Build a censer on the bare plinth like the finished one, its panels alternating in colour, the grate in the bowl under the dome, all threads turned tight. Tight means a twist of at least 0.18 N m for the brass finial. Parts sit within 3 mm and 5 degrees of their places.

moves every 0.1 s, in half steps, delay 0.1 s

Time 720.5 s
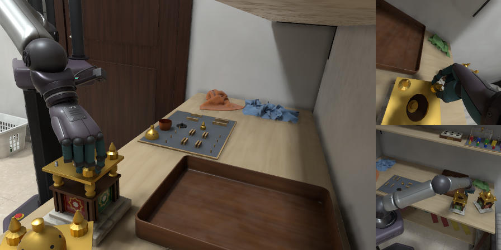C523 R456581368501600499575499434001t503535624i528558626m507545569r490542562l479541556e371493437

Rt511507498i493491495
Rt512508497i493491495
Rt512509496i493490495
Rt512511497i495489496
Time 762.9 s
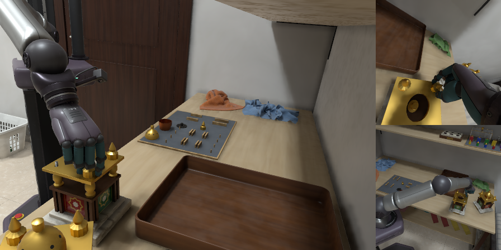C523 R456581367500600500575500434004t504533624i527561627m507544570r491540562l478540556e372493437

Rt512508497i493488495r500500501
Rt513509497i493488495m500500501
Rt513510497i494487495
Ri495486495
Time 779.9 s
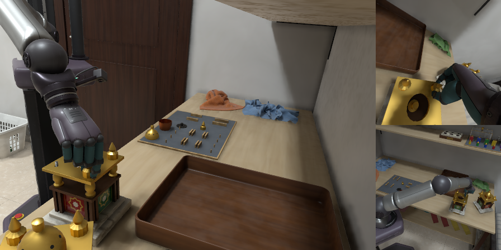C523 R456581368500600501575500433009t515530625i516564625m507545563r490543556l478541551e372493437

Rt500496500i500504500m500500502r500498502l500499502
Rt498495500i502505500m500500503r500498503
Rt493498500i506503500m500500503r500499503l501499502
Rt488502500i512498500l501500502
Rt486507500i513494500m500500502r500500502
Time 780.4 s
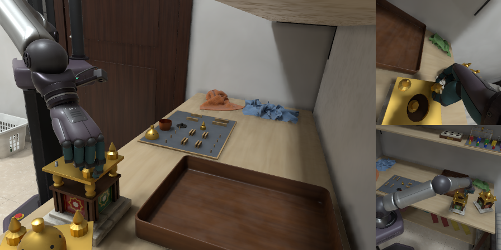C523 R456581368500600500575500434014t509527625i522567625m507545566r490541560l479540553e372493437

Rt490508500i509492500
Rt499509500i502491499m500500502r500500501l500500501
Rt507512499i495489498r500500501
Rt511513499i493488497l500500501
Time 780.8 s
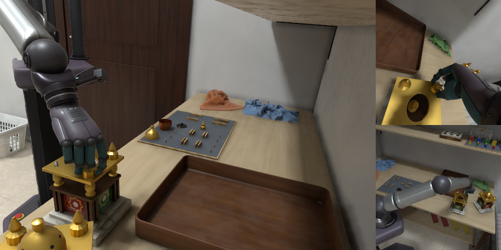C523 R456581368500600501575500434002t500535625i530558625m507544568r490541561l479540555e372493437

Rt511508499i494492497r500500501
Rt511507499i495492497
Rt512507499i495492497m500500501
Rt512508498i494492496
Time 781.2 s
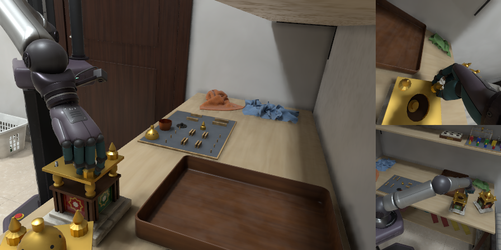C523 R456581368500600501575500434001t502535625i527558625m507544569r490541562l478540555e372493437

Rt513508497i493492496r500500501
Rt514509497i493492496
Rt515510497i494491496
Rt515511497l501500501
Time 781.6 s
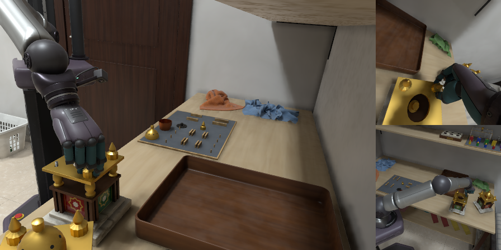C523 R456582368500600501575500434005t504532624i521561625m507544570r490541563l478540555e372493437

Rt515512497i497490497
Rt509497501i497504501
Rt507495500i498506500
Rt504493500i499507500
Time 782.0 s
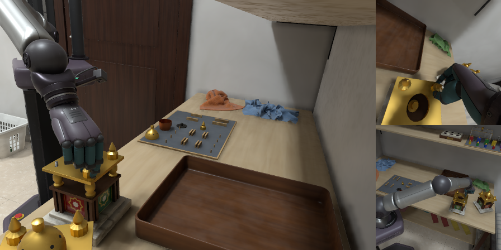C523 R456581368500600500575500434008t513530625i515563626m507545570r490541563l479540556e372493437

Rt497496500i503504500
Rt490501500i510500500
Rt485506500i514495500
Rt486508500i513493500
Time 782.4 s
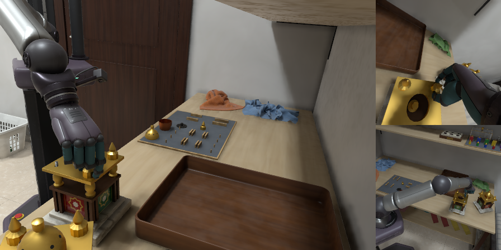C523 R456581368500600501575500434013t507527625i524566626m507545570r490541563l479540556e372493437

Rt494509500i506492500
Rt504511499i498489498
Rt510513499i493487497
Rt512508499
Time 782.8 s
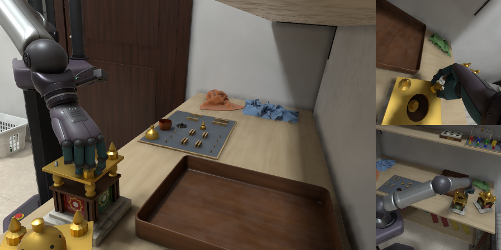C523 R456581368500600501575500434000t501536625i529557625m507545570r490541563l479540556e372493437

Ri494492497
Rt512507499
Rt512508498i494492496
Rt514509498i494492496
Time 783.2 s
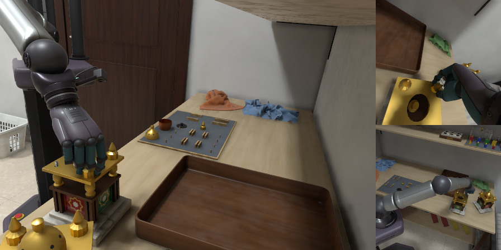C523 R456581368500600501575500434002t502534624i526558625m507545570r490541563l479540556e372493437

Rt515509498i493492496
Rt516510497i493491496
Rt515510497i495489496
Ri497490497
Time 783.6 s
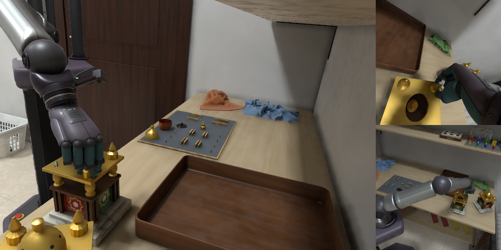C523 R455582367500600500575500434003t508535623i518560625m507545570r490541563l479540556e371493436

Rt509508498
Rt508504499i499496498
Rt507496500i499503500
Rt507494501i498506500
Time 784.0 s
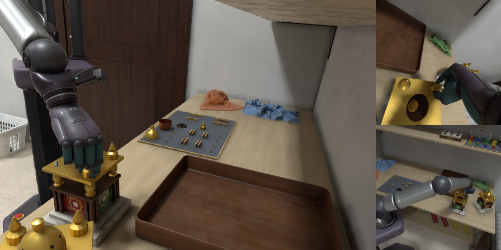C523 R456581368500600500575500434008t510531624i516562625m507545570r490541563l479540556e372493437

hold
Rt502498500i500503500
Rt499499500
Ri501501500
Rt500501500i499500500
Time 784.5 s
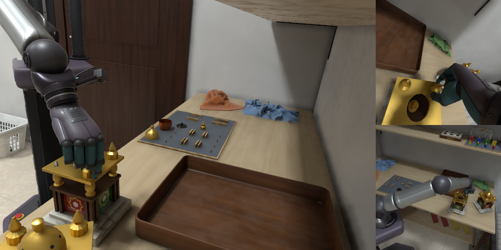C523 R456581368500600501575500434016t515525625i516568625m507545570r490541563l479540556e372493437

Rt500500499m500500502r500500502l500499501
Rl500500502
Rt499503500i500497500m500499504r500499503l500499503
Rt500504500i501494500
Rt500504500
Rt500499500i501494500
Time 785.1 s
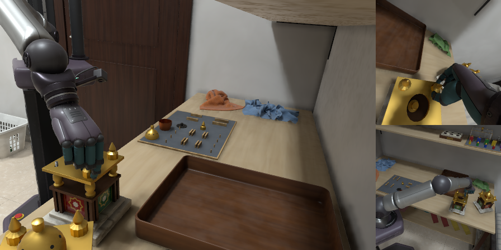C523 R456581368500600500575500434012t515527625i515565626m507543574r490540566l479539559e372493437

Rt500504499i500496499
Rt501509498i501492497m500500498r500501498l500500498
Rt501513497i501489496m500500497r500500497
Rl501500497
Ri502489497m500500497r500500497
Rm500500497r500500497l501500498
Rm500500497l500500498
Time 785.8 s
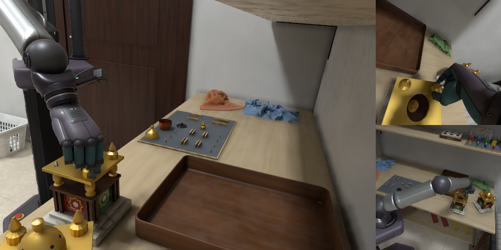C523 R456581368500600501575500434010t515529624i515564625m507544570r490540562l480539556e372493437

Rm500500497r500500497l500500498
hold
Rm500500497r500500497l500501498
hold
Rt502511497m500500497r499501498l500501498
hold
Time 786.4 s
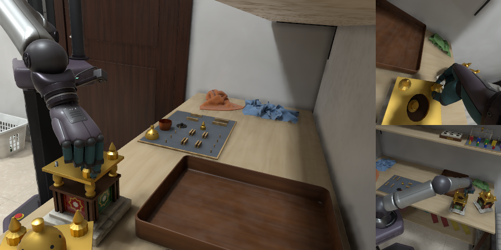C523 R456581368500600501575500434010t515529624i516564625m507544564r490540558l479540552e372493437

hold
Rm500501499r500501499l500501499
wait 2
Rt501509498i501491498m500500501r500500501l500500501
Rt500498500i500502500m500499502r500499502l500499502
Rt499495500i501505500m500499503r500499503
Rt495496500i505503500m500500503r500499503l501499502
Rt489501500i511500500m500500503l501500502
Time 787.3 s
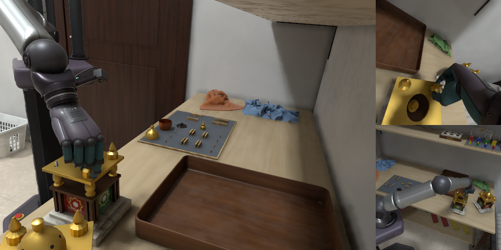C523 R456581368500600501575500434014t514526624i516567625m507544565r490540559l478541553e372493437

Rt486506500i514495500r500500502
Rt488508500i512493500m500500502
Rt496509500i504491499r500500502l500500501
Rt504511499i496489498
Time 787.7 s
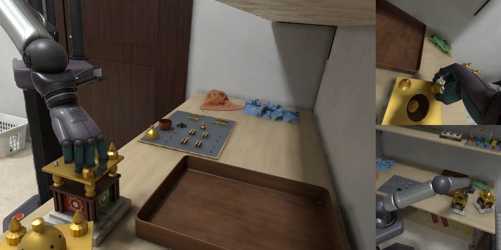C523 R456581368500600501575500434009t501530624i530564626m507544568r490540561l479541555e372493437

Rt510512499i492487497m500500501l500499501
Rt511507499i494491497
Ri495492497
Rt511506499i495493497m500500501
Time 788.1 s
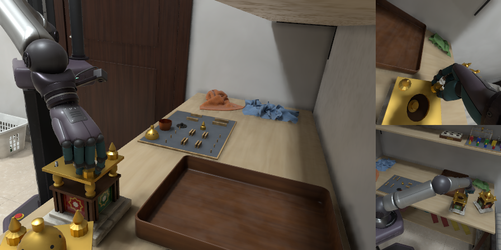C523 R456581368500600501575500434000t502536624i528557625m507544569r490540563l479540556e372493437

Rt512507499i494493497r500500501l501500501
Rt513507498i493493496
Rt515508497
Rt516509497i494492496
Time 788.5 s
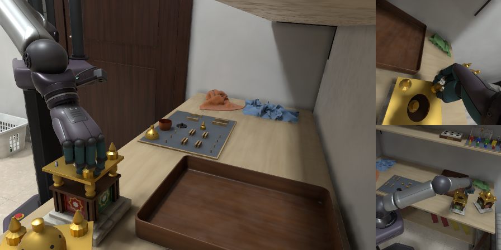C523 R456582368500600501575500434003t502534624i523560625m507544570r490540563l479540557e372494436

Ri495491496
Rt516511498i496490497
Rt512497501i495503501
Rt510494501i496506501
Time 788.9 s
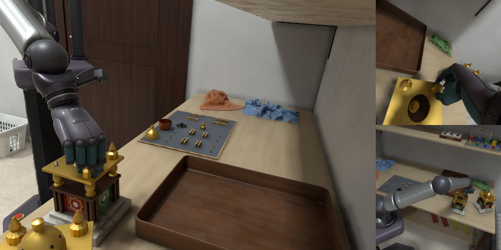C523 R456582368500600500575500434006t508531624i517561625m507544570r490540563l479540557e371494436

Rt506493500i498506500
Rt500496500i502504500
Rt492499500i509501500
Rt485504500i514496500
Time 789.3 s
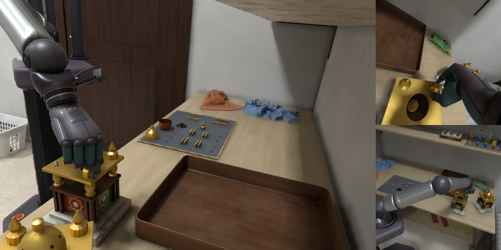C523 R456581368500600501575500434016t515525624i516568626m507544570r490540564l479540557e372493437

Rt485508500i514493500
Rt491509500i508492499
Rt501511499i500490498
Rt508512499i494488497
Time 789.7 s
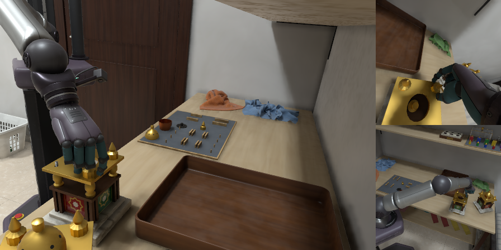C523 R456581368500600501575500434007t499531624i531562626m507544570r490540564l479540557e372493437

Rt510512499i493488497
Rt510507500i494492498
Rt511507499i495492497
Rt511507498i494492496
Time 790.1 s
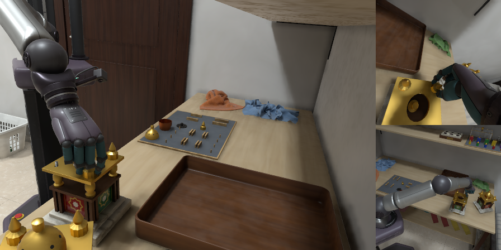C523 R456581368500600500575500434000t502535625i528557626m507544570r490540564l479540557e372493437

Rt513507498i494492496
Rt514507497i494492496
Rt515508497i494492496
Rt515509497i494491496
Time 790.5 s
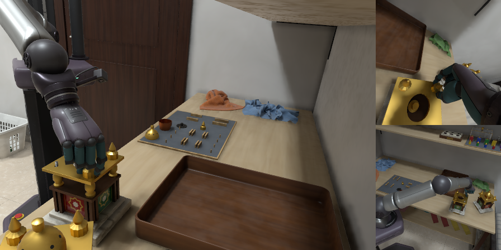C523 R456582368500600501575500434003t503533624i524559625m507544570r490540564l479540557e372493437

Ri495491497
Rt515511498
Rt512507499i498494498
Rt508498500i499501499
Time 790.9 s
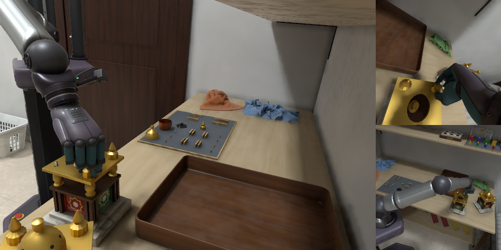C523 R455581367500600500575500434006t510532624i516562625m507544570r490540564l479540557e371493436

Rt506493501i499506500
hold
Rt503496500
Rt499498500i500502500
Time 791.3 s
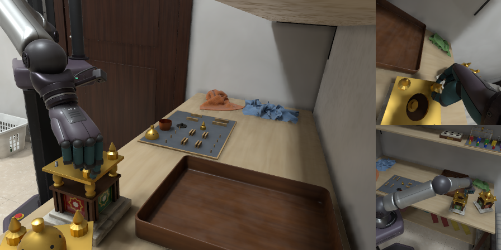C523 R456581368500600501575500434014t516526624i515567625m507544570r490540564l479540557e372493437

hold
Rt500501500i500499500
Rt500501500i499500500m500500502r500500501
Ri500501500m499499504r500500502l500500502
Ri500501500
Rm499500502r500500502
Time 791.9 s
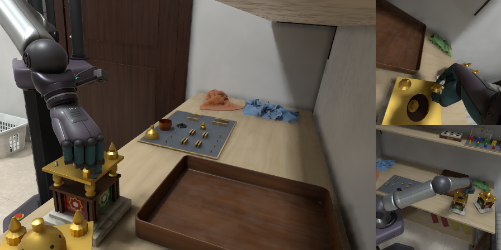C523 R456581368500600501575500434016t515525624i515569625m507543572r490540564l479540558e372493437

R498498502498500500500m500501501l500499501
hold
hold
hold
